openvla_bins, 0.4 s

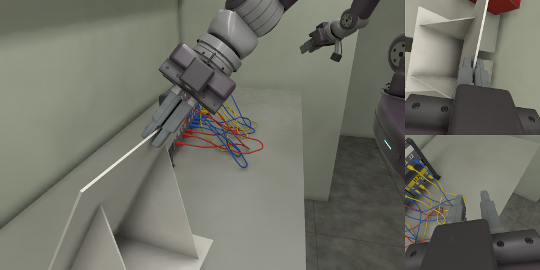R 386 -318 1192, -35 16 92, 91 -18 37, 27. L -65 0 452, -61 79 1, -79 -61 1, 7. Base. Camera 563, -1 -91 -41

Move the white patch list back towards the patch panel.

128 128 128 128 128 128 72 132 105 178 128 129 129 0 128 128 128
